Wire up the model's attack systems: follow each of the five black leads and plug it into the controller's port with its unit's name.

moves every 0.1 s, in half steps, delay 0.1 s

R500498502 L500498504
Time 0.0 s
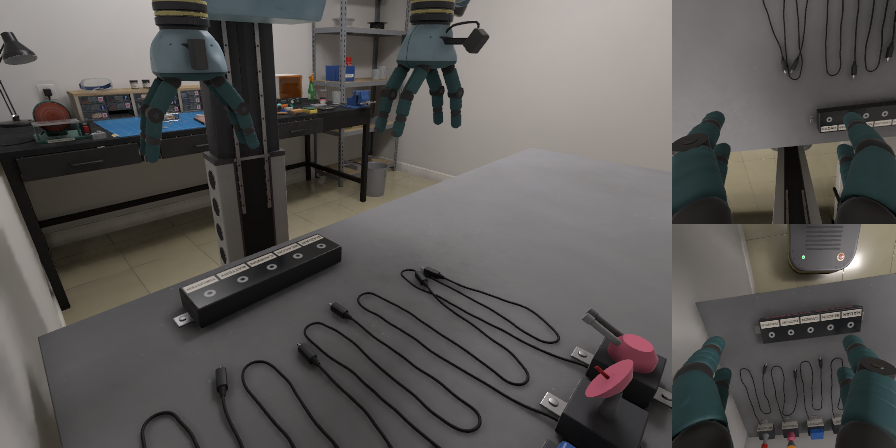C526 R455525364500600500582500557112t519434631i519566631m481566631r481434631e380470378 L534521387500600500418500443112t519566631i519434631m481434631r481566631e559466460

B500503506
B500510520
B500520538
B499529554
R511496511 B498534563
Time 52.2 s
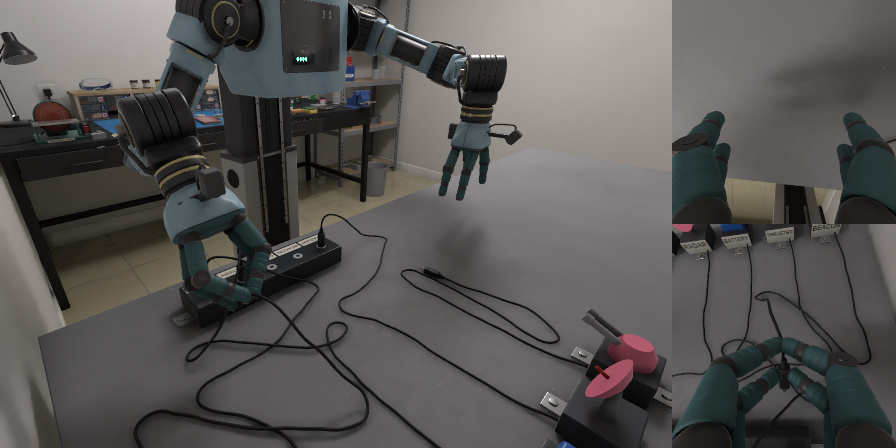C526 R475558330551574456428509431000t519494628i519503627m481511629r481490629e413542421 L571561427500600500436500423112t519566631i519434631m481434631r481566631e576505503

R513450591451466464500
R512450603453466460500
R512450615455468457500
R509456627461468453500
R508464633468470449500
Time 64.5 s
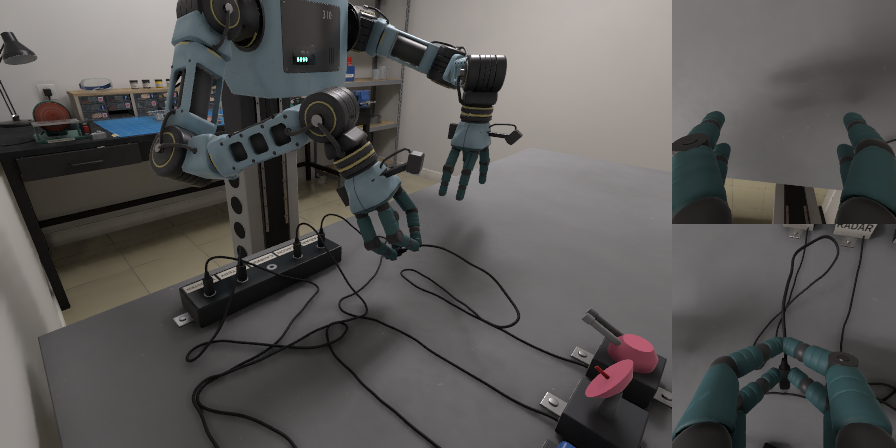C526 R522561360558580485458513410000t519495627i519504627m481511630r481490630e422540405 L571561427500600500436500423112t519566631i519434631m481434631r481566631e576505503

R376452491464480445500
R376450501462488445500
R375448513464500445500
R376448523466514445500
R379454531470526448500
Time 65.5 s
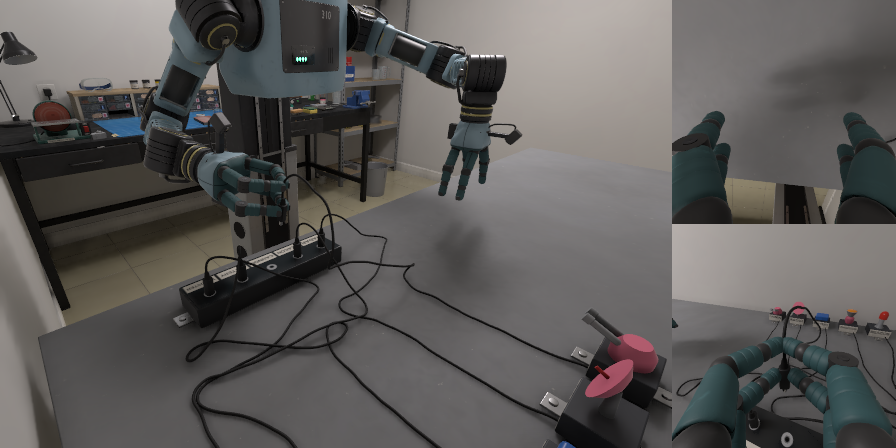C526 R478546366587515453453500412000t519495627i519504627m481511630r481490630e403533463 L571560427500600500436500423112t519566631i519434631m481434631r481566631e576505503

R483582509e542510523
R500566498496508494500e520514495
R506542494
hold
hold
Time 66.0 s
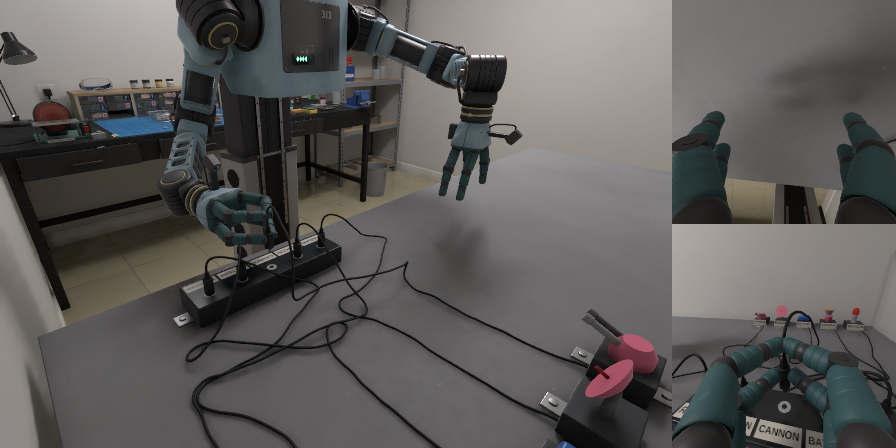C526 R474559368581502442442500419000t519495627i519504627m481511630r481490630e414535472 L571561427500600500436500423112t519566631i519434631m481434631r481566631e576505503

hold
hold
hold
hold
hold
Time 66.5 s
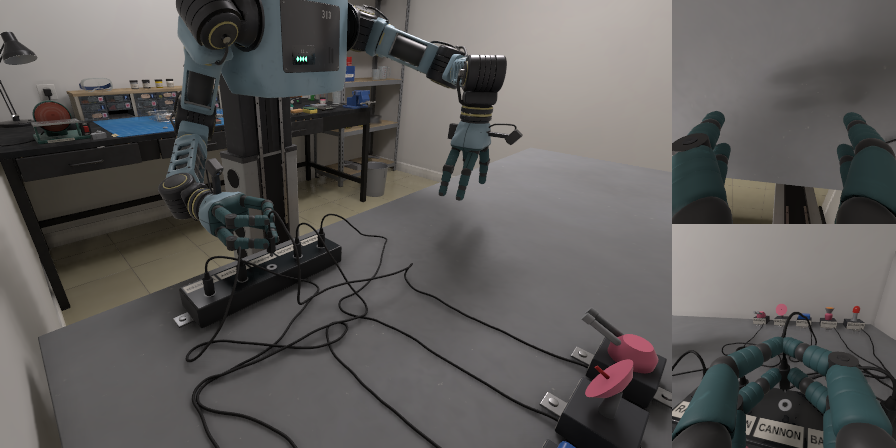C526 R474560368581502441441501419000t519495627i519504627m481511630r481490630e414535471 L571561427500600500436500423112t519566631i519434631m481434631r481566631e576505503

hold
hold
R498510502
R496520504
R496524504
R496522502
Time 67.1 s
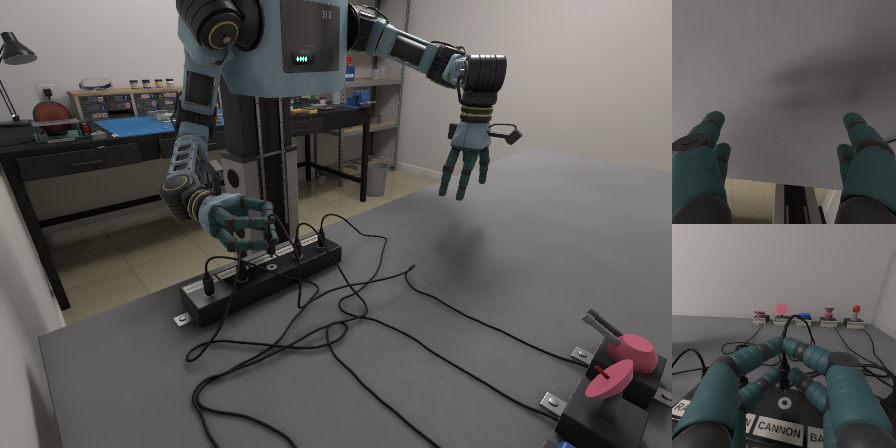C526 R474561368581502441441500419000t519495627i519504627m481511630r481490630e415535471 L571561427500600500436500423112t519566631i519434631m481434631r481566631e576505503

R498518502
R498516502
R500516502
R500514502
R500516500502500500500
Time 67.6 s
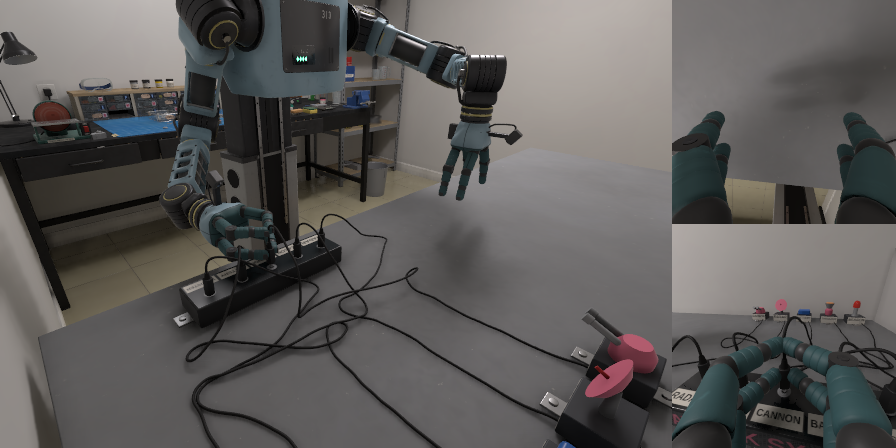C526 R473566368581502441441501419000t519495627i519504627m481511630r481490630e416537471 L571561427500600500436500423112t519566631i519434631m481434631r481566631e576505503

R498516500
R498518500
R498520500e494502494
Re492502493
Rm500456461
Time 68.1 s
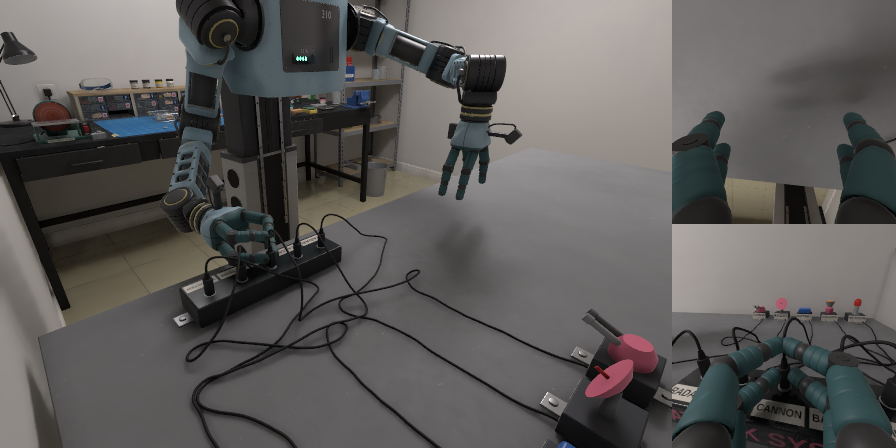C526 R473568368581502441441501419000t519495627i519504627m481511630r481490630e417537470 L571561427500600500436500423112t519566631i519434631m481434631r481566631e576505503

hold
hold
R498502500
R498496500
R498494500
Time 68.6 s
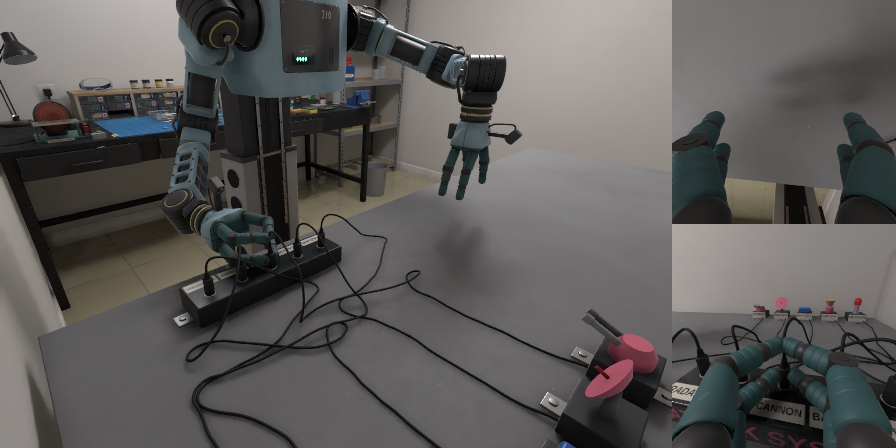C526 R474568368581503441441501419000t519495627i519504627m481511630r481490630e416537470 L571561427500600500436500423112t519566631i519434631m481434631r481566631e576505503

hold
hold
hold
hold
R498498502500500500500
hold
